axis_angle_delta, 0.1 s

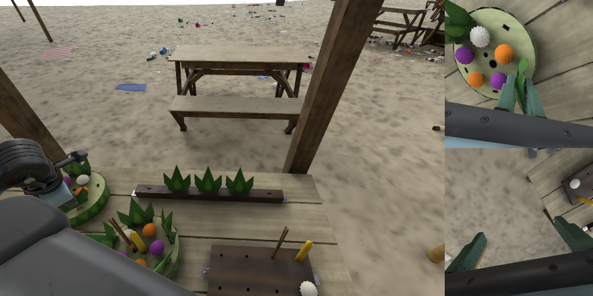R 325 -327 336, 0 0 -100, 0 100 0, 110. L 268 538 101, 13 26 -96, -37 -88 -29, 15. Base. Head 23 42. Camera 154 32 568, 68 29 -67, 39 -92 0

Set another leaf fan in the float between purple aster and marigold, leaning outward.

right position: 0.0 0.0 0.0
left position: 0.0 0.0 -1.0; rotation: 0.51 -0.38 0.78 0.1; gripper: 1.2
